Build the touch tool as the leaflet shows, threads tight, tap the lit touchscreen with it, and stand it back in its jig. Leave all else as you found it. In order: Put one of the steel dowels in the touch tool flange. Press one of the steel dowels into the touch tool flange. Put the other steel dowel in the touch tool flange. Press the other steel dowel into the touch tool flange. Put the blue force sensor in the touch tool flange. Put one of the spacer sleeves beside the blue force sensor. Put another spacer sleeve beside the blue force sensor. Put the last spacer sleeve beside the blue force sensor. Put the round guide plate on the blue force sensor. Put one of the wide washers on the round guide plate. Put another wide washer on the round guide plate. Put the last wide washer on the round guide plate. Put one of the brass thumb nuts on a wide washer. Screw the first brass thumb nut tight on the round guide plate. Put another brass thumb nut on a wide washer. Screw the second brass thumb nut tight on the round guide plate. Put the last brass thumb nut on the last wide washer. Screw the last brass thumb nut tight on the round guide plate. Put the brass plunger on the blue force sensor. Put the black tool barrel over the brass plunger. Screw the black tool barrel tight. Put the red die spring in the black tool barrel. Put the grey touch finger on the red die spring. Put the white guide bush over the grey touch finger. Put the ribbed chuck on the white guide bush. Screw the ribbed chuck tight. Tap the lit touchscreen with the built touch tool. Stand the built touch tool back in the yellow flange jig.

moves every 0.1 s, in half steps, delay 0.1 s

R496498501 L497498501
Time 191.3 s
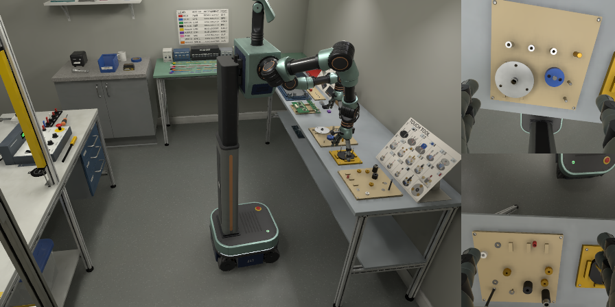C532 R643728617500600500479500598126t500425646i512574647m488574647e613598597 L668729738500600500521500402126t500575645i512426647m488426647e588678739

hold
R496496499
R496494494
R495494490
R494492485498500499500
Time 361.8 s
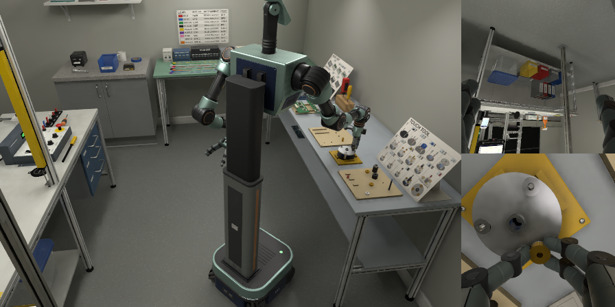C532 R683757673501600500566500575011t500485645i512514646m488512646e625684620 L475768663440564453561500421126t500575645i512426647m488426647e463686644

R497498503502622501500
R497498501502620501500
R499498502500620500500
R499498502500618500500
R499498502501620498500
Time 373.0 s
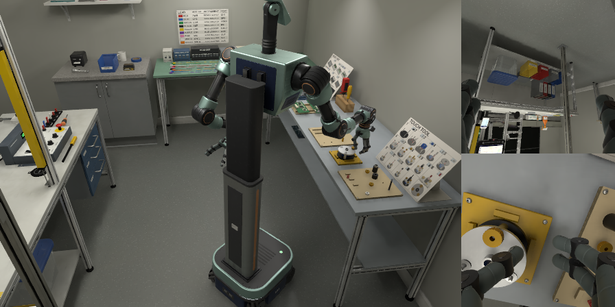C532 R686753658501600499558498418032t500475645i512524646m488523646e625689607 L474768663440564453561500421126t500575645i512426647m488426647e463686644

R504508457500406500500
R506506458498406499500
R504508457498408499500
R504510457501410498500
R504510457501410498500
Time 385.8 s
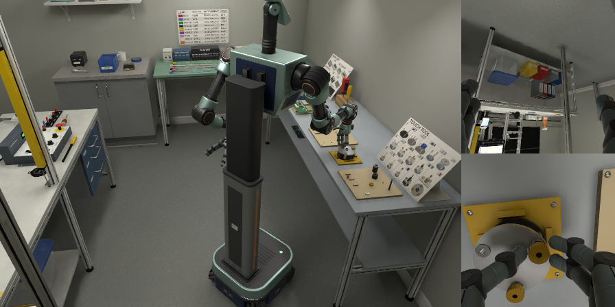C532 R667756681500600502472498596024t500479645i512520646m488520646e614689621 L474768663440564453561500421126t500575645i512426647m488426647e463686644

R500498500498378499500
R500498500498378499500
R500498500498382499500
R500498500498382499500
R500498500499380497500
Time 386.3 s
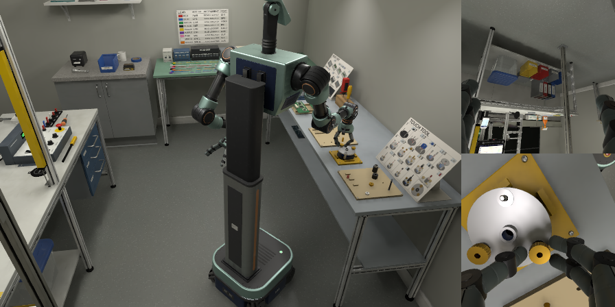C532 R668756681499600500402499521024t500479645i512520646m488520646e615688623 L474768663440564453561500421126t500575645i512426647m488426647e463686644

R498498499501382498500
R498498499501380498500
R498498499500406500500t500504500i500496500m500496500
R498498499500452500500
R498498499500486500500i500496500m500496500
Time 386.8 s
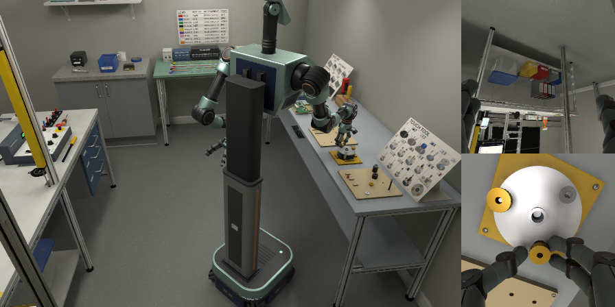C532 R667756682500600500419500441019t500482645i512518646m488518646e614688623 L474768663440564453561500421126t500575645i512426647m488426647e463686644

Rt500504500i500496500m500496500
Rt500499500i500496500m500496500
Rt500500501i500499500m500499500
Rt500506497i500496498m500496498
Rt500513495i500492497m500492497
Rt500516493i500489496m500489496
hold
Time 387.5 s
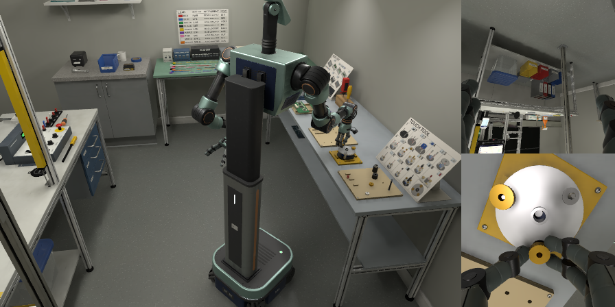C532 R667756682500600500420500440014t500484645i512515646m488515646e614688623 L474768663440564453561500421126t500575645i512426647m488426647e463686644

R499498497500526500500i500489496m500489496
R499498497500570500500t500514494
R499496496501606498500
R499496496501620498500
R499498497502618501500
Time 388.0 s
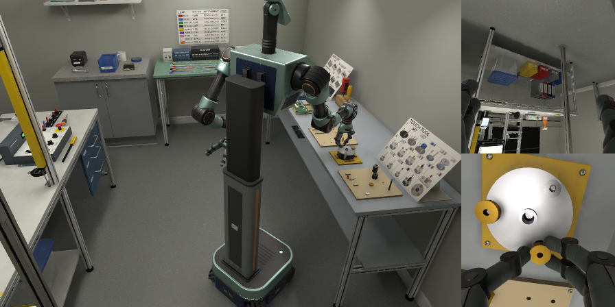C532 R668756681501600500401501489012t500485644i512514646m488514646e614688623 L474768663440564453561500421126t500575645i512426647m488426647e463686644

R499498497502620501500
R497498497500620500500
R497498497500620500500
R497498497500618500500
R496498499503622499500
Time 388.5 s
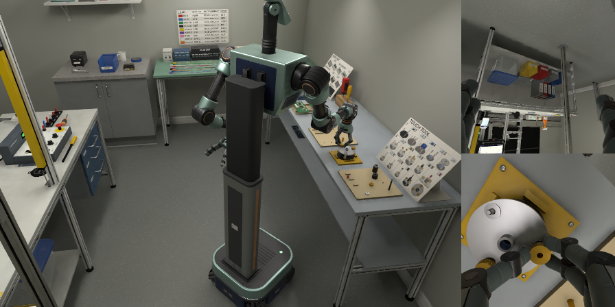C532 R667756681500600500442500581012t500485644i512514646m488514646e614688622 L474768663440564453561500421126t500575645i512426647m488426647e463686644

R496498499501620498500
R496496499500620500500
R498498499502620501500
R498498499502622501500
R498496499501620498500
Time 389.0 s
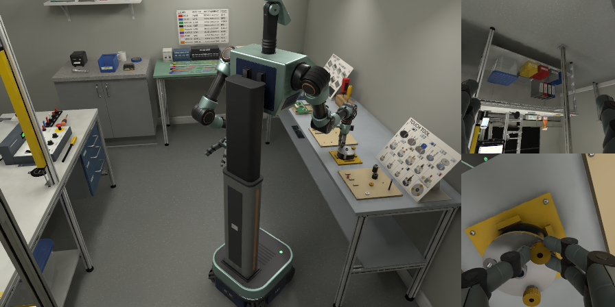C532 R667756681500600500553500585012t500485644i512514646m488514646e614688622 L474768663440564453561500421126t500575645i512426647m488426647e463686644

R497498501500618500500
R499498502502620501500
R500496500502622501500
R500498500501620498500
R499498502500620500500
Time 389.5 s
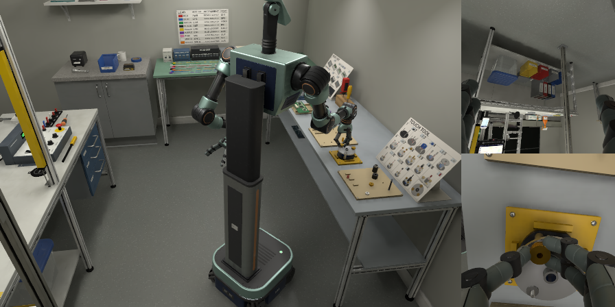C532 R667756681500600500600500506012t500485644i512513646m488514646e614688623 L474768663440564453561500421126t500575645i512426647m488426647e463686644

R500498500500620500500
R500498500500620500500
R500498500501622498500
R500498500503618499500
R501496498502618501500
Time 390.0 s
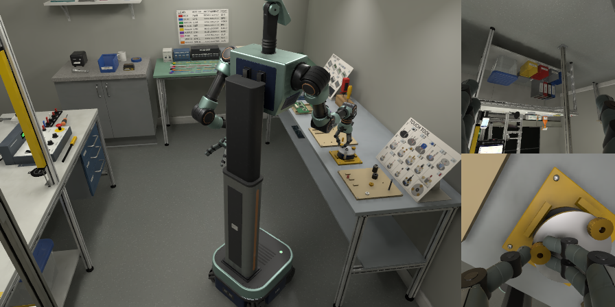C532 R667757682501600500545500411012t500485644i512514646m488514646e614688623 L474768663440564453561500421126t500575645i512426647m488426647e463686644

R501498498502620501500t500508497i500494498m500494498
R501498498500622500500t500501500i500499500m500499500
R501498498500608500500t500499500i500501500m500501500
R499498497500564500500t500498500i500502500m500502500
Rt500497500i500504500m500503500
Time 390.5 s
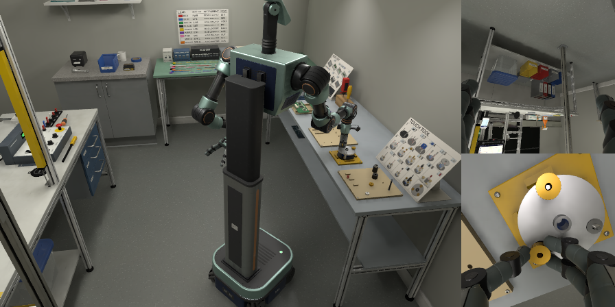C532 R667756682500600500459500409015t500483645i512515646m488516646e614688623 L474768663440564453561500421126t500575645i512426647m488426647e463686644

R498498499i500503500
hold
R498498499500486500500t500499500i500502500m500502500
R498498499500444500500t500498500i500502500m500502500
R499498497500404500500i500502500m500502500
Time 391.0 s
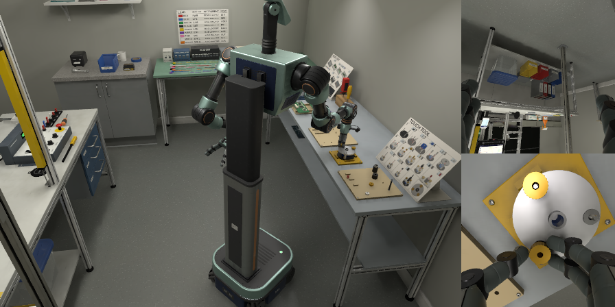C532 R667756682500600500462500407021t500481645i512518646m488518646e614688623 L474768663440564453561500421126t500575645i512426647m488426647e463686644

R499498497500384500500
R497498497500380500500
R496498499500380500500i500501500
R497498497500380500500
R497498497500382500500
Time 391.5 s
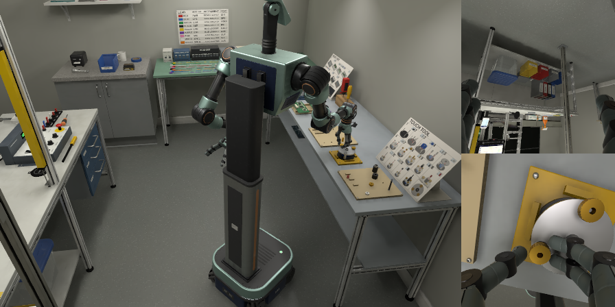C532 R667756682500600500560500420024t500479645i512520646m488520647e614688623 L474768663440564453561500421126t500575645i512426647m488426647e463686644

R498498495498382499500
R499498497498380499500
R499498497500378500500
R499498496500378500500
R499500496500378500500
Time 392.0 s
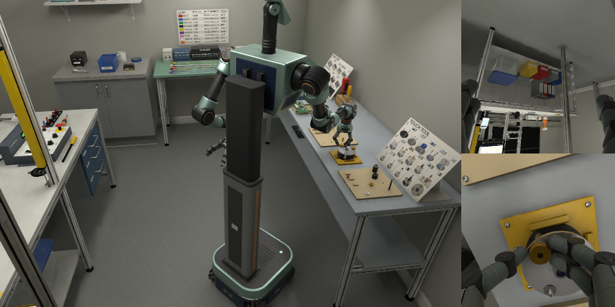C532 R667756681501600500599499514024t500479645i512520646m488520647e613688622 L474768663440564453561500421126t500575645i512426647m488426647e463686644

R501498496500382500500
R501498496500380500500
R501498498500382500500
R499498497498380499500
R501498498498382499500
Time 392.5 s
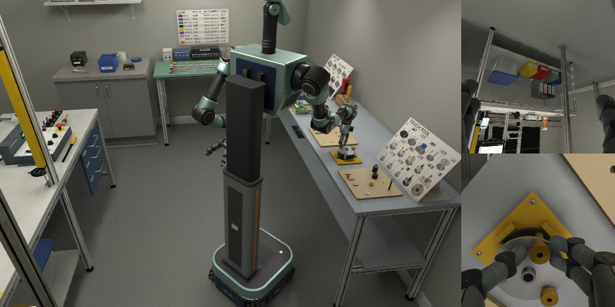C532 R667756681501600500536500593024t500479645i512520646m488520647e614688622 L474768663440564453561500421126t500575645i512426647m488426647e463686644

R501498498500382500500
R503498499500380500500
R500498500500382500500
R500498500498378499500
R500498500498380499500
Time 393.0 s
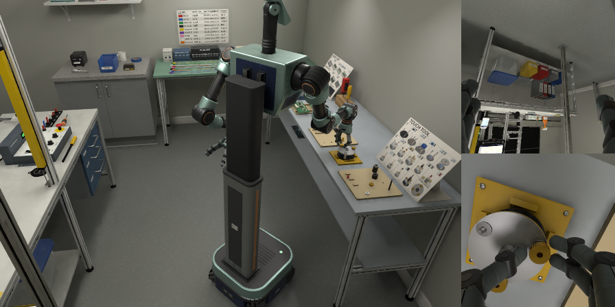C532 R667756681501600500436500577024t500479645i512520646m488520647e614688622 L474768663440564453561500421126t500575645i512426647m488426647e463686644

R500498500500382500500
R500498500500380500500
R498498499500378500500
R497498501498380499500
R497498501498384499500t500502500i500497500m500497500
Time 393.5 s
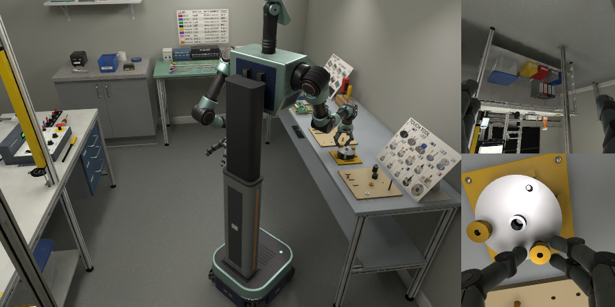C532 R667756681501600500402501481024t500479645i512520646m488520647e614688623 L474768663440564453561500421126t500575645i512426647m488426647e463686644

R498498499500424500500t500504500i500496500m500495500
R499498497500468500500i500496500
Rt500504500i500496500m500495500
Rt500499500i500496500m500495500
Ri500496500m500499500
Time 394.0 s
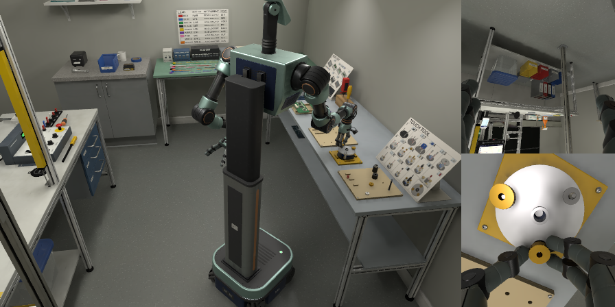C532 R667756682501600500420500440017t500481645i512516647m488515647e614688623 L474768663440564453561500421126t500575645i512426647m488426647e463686644

Rt500502499i500499499m500498499
Rt500509497i500496498m500494497
Rt500515495i500492497m500490496
Rt500517494i500489496m500488496
R501498498500504500500t500515494
R499498497500542500500i500488496
R499498496502588501500
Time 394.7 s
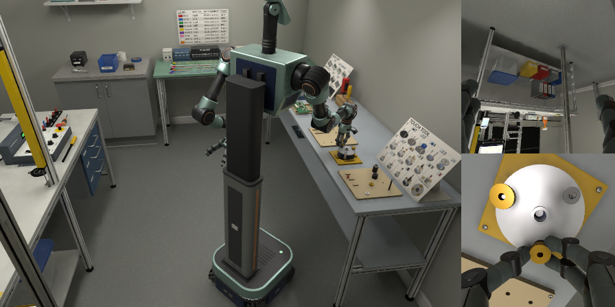C532 R667757682501600500418500443012t500485645i512515646m488513646e614688623 L474768663440564453561500421126t500575645i512426647m488426647e463686644

R499498496502614501500t500510496i500492497m500492497
R499498496500616500500
R499498497500620500500t500512495i500491496m500491496
R497498497501620498500t500514494i500489496m500489496
R497498497501620498500
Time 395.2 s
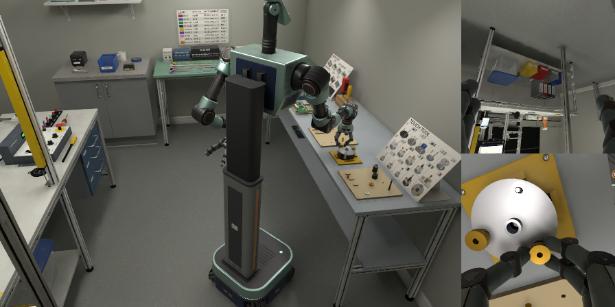C532 R668757681500600500408500539012t500484645i512514646m488513646e614688623 L474768663440564453561500421126t500575645i512426647m488426647e463686644

R497498497502618501500
R497498497502622501500
R497498497502620501500
R496498499500618500500
R496498499500618500500
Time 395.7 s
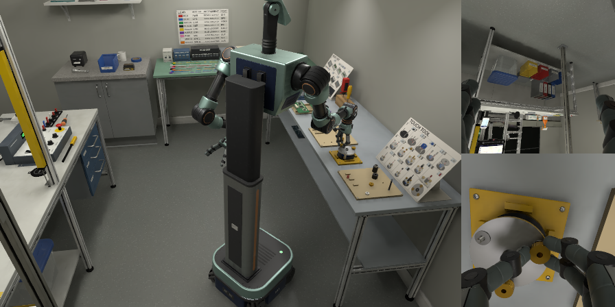C532 R667757681501600500490500600012t500485645i512514646m488513646e614688622 L474768663440564453561500421126t500575645i512426647m488426647e463686644

R496498501500618500500
R496498501502618501500
R496498501502620501500
R497498501501618498500
R497498501500620500500
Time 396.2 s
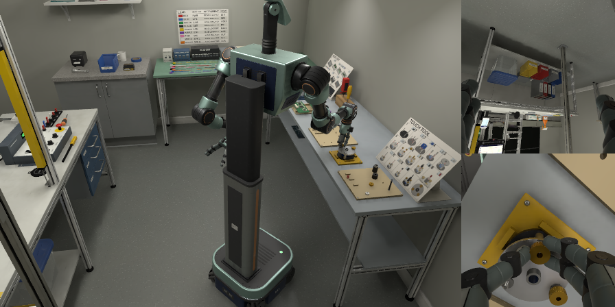C532 R667757681500600500582500557011t500485645i512514646m488513646e614688622 L475768663440564453561500421126t500575645i512426647m488426647e463686644

R497498501502618501500
R499498502502622501500
R499498502501620498500
R499498502501620498500
R500498500500620500500
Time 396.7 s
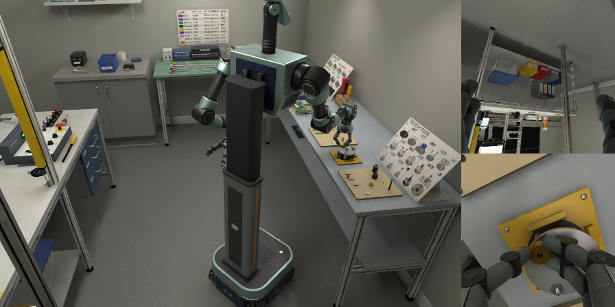C532 R667757681501600500590499456011t500485645i512513646m488513646e614688623 L474768663440564453561500421126t500575645i512426647m488426647e463686644

R500498500502618501500
R502498501502620501500
R502498501501620498500t500512495i500491496m500490496
R501496498500618500500t500506498i500496498m500495498
R501496498500618500500t500499500i500501500m500501500
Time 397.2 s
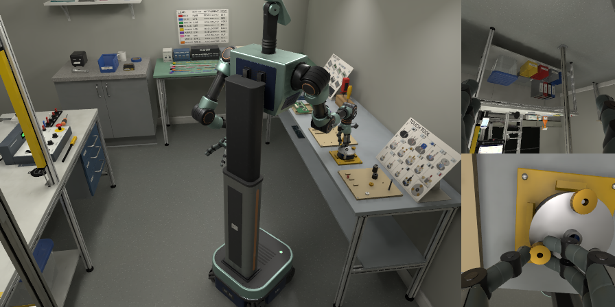C532 R667757682501600500495500400012t500485645i512514646m488513646e614688623 L474768663440564453561500421126t500575645i512426647m488426647e463686644

R501498498500590500500t500498500i500501500m500502500
R501498498501544498500t500497500i500503500m500503500
Rt500496500i500504500m500503500
Rt500497500
Rt500499500
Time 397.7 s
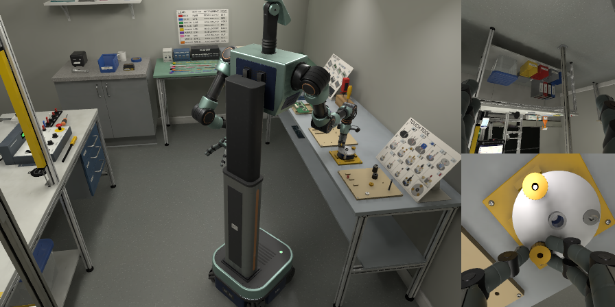C532 R667757682501600500456500410020t500481645i512518646m488517647e614688623 L474768663440565453561500421126t500575645i512426647m488426647e463686644

R498498499500470500500t500499500i500502500m500503500
R498498499500426500500
R497498497499394502500
R497498497500382500500
R499498497500382500500
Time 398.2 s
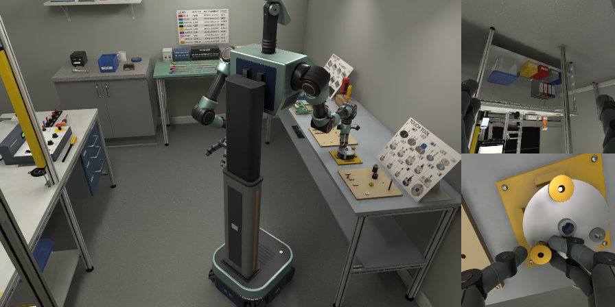C532 R667757682500600500509500400024t500479645i512520646m488520647e614688623 L474768663440564453561500421126t500575645i512426647m488426647e463686644

R497498497500380500500
R497498497498382499500
R497500497498380499500
R499500497500380500500
R499498497500382500500
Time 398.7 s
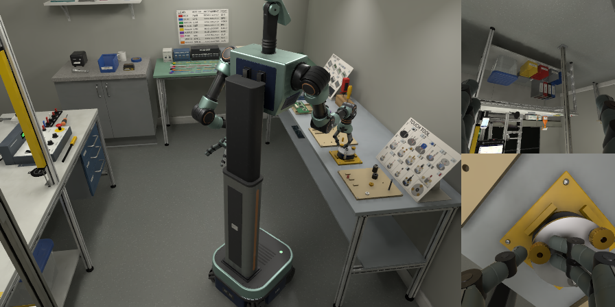C532 R667757682501600500592499460024t500479645i512520646m488520647e614688623 L474768663440564453561500421126t500575645i512426647m488426647e463686644

R499498496500380500500
R499498496500380500500
R499498496500380500500
R499498497498382499500
R501498498498382499500
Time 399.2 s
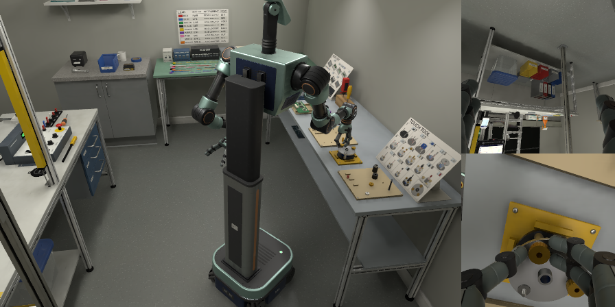C532 R667757681501600500580499560024t500479645i512520646m488520647e613689622 L474768663440564453561500421126t500575645i512426647m488426647e463686644

R501498498500380500500
R501498496500378500500
R501498498500382500500
R501498498498382499500
R500498500498382499500
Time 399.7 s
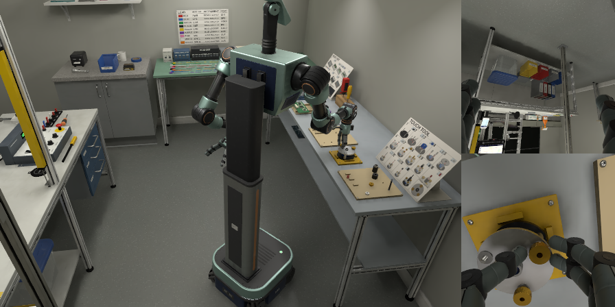C532 R667757681501600500486500599024t500479645i512520646m488520647e614688622 L474768663440564453561500421126t500575645i512426647m488426647e463686644

R500498500500380500500
R500498500500378500500t500499501
R501498498498382499500
R500498500498378499500
R500498500500378500500
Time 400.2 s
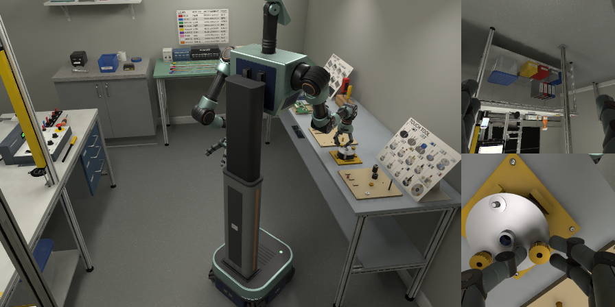C532 R667757681501600500407501536025t500478646i512520646m488520647e614688623 L474768663440564453561500421126t500575645i512426647m488426647e463686644

R499498502500382500500
R498498499500380500500
R498498499498398499500t500506500i500496501m500495500
R498498499500442500500
Rt500506499i500495500m500494499
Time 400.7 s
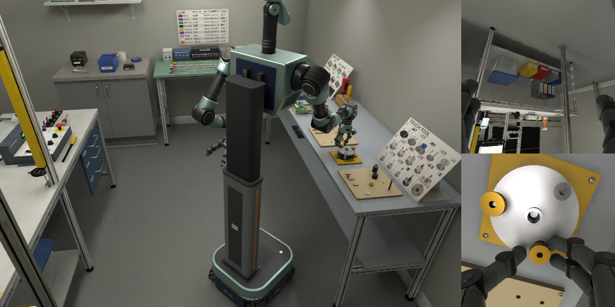C532 R667757681501600500418500443021t500481646i512519647m488519647e614688623 L474768663440564453561500421126t500575645i512426647m488426647e463686644

R499498497500498500500i500494500m500494500
R499498497t500501500i500494500m500499500
Rt500506498i500496499m500496499
Rt500513495i500492496m500492496
Rt500519492i500488494m500488495
R501498498500518500500
